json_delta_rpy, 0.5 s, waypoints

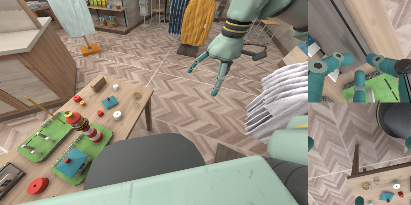R 382 -279 1082, 0 0 -100, -23 97 0, 142, tips 0 -82 147, 71 41 147, -71 41 147. L 245 701 840, -1 0 -100, 52 85 0, 24, tips 0 20 147, 17 -10 147, -17 -10 146. Base. Camera 98 -11 1338, 61 -10 -79, -17 -99 0

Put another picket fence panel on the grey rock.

{"right": {"rotation": {"roll": 0.0, "pitch": 0.0, "yaw": -0.1}, "middle": {"middle_x": 0.1, "middle_y": 0.0, "middle_z": 0.0}}, "left": {"position": {"x": -115.4, "y": 66.2, "z": -16.8}, "rotation": {"roll": -0.2, "pitch": -0.5, "yaw": 0.0}, "thumb": {"thumb_x": 0.0, "thumb_y": -0.1, "thumb_z": 0.0}, "index": {"index_x": 0.9, "index_y": 0.3, "index_z": 0.3}, "middle": {"middle_x": 0.0, "middle_y": 0.0, "middle_z": 0.7}}}
